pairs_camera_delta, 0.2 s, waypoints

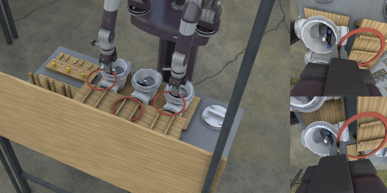R -187 -142 1908, -3 65 76, -42 68 -60, 10. L 147 -23 1807, -4 67 74, -43 66 -62, 10. Base. Camera 1559, 3 -65 -76

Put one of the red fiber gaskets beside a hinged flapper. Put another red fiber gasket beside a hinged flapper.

R: position x=+51 y=-73 z=+80 rotation rx=+0.4 ry=-0.1 rz=-0.5 grip=-10 | L: position x=+53 y=-71 z=+87 rotation rx=+0.9 ry=-1.0 rz=-1.8 grip=-10 | base forward=+0 left=+1 turn_left=+0.0
